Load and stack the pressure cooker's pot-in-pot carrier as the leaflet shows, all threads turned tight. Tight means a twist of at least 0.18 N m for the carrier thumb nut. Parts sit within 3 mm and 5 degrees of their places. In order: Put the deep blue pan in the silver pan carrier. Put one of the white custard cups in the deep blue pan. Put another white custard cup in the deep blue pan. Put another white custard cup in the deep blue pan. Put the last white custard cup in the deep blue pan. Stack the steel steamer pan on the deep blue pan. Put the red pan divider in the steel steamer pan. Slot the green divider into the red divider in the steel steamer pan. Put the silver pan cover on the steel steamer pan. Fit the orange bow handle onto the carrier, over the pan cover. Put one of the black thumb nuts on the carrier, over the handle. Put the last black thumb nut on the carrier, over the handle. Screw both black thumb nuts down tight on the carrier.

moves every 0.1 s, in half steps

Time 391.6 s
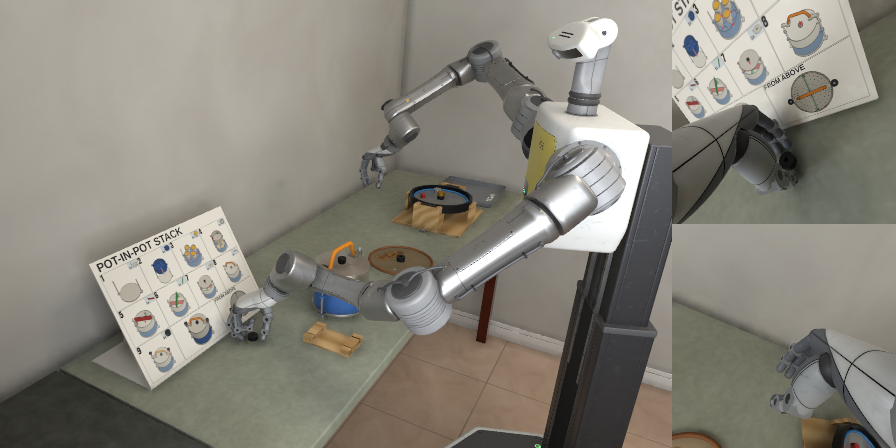C523 R539654700499600500432500573034t514525634i525576636m507575636r489544571e624551703 L457705545499600500599501486035t514475634i525423636m506423635r489457571e547640481

hold
Lt501496500i500506500m500504500
Lt501492500i500509500m500507500
Lt502489500i500512499m500510500
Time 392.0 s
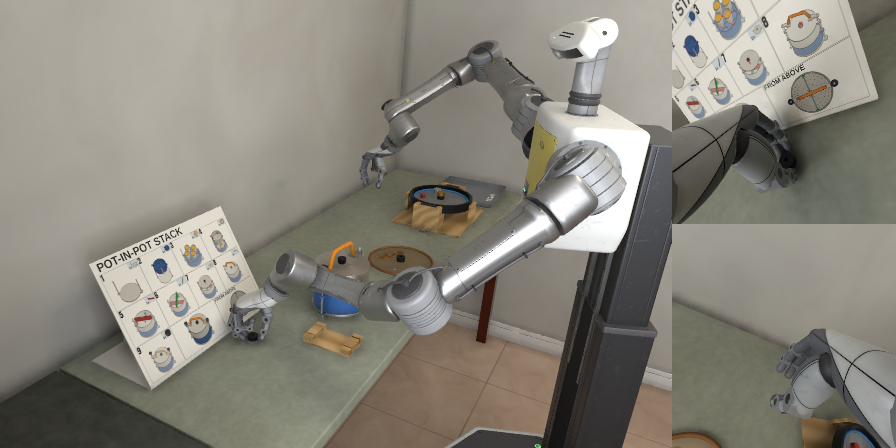C523 R539654700499600500432500573034t514525634i525576636m507575636r489544571e624551703 L457705545499600500599501486025t515470634i526429636m506428636r489457571e547640481

Lt502490500i500508499
Lt500500499i500502500m500506500
Lt500496499i500503499m500502499
Lt501491497i499506498m500504498r500500499
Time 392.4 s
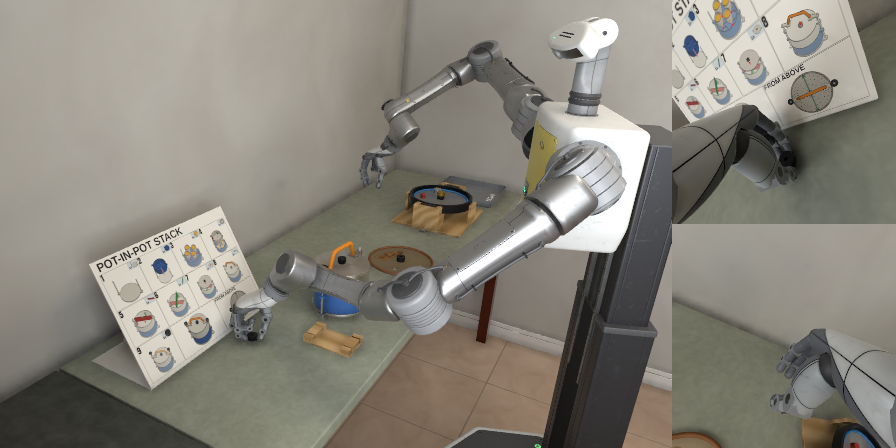C523 R539654700499600500432500573034t514525634i525576636m507575636r489544571e624551703 L457705545499600500599501486020t515469635i526433636m506433636r489457571e547640481

Lt502484496i499508497m500505497r500500497
Lt502482495m500506497
Lt502483496r500500497
Lt501484496i498507498r500500497
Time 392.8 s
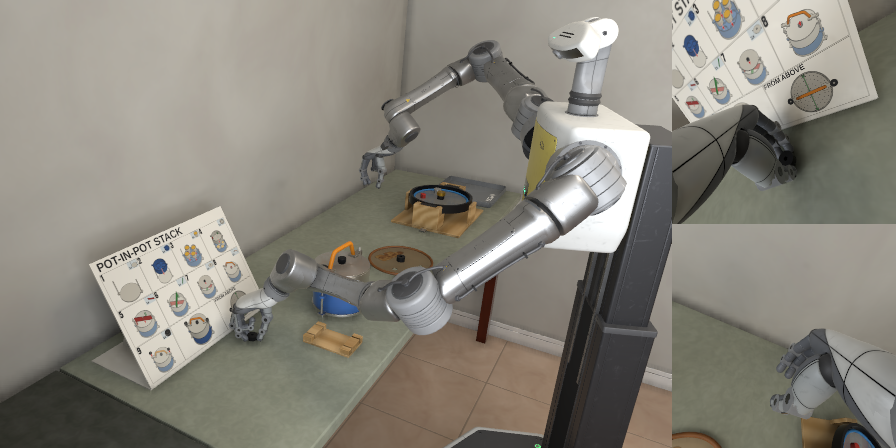C523 R539654700499600500432500573034t514525634i525576636m507575636r489544571e624551703 L457705545499600500599500486018t516468634i526434635m507433635r489457567e547640481

Lt501484496i498508498r500500497
Lt501484496r500499497
L502492498t501484496r500499497
L502476498t501484496r500499497e491488495
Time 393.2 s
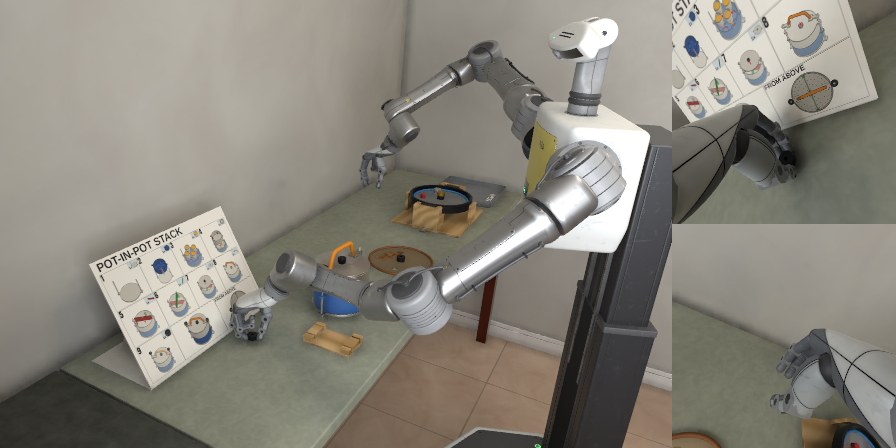C523 R539654700499600500432500573034t514525634i525576636m507575636r489544571e624551703 L457704544500600500599500486018t516467635i526433636m507433635r489456563e547640481

L502452498t501485495r500499497e486478486
L502426498t501485495e483472482
L504408501t501485495r500499499e481466482
L511398509t501485496r500498499e478462485
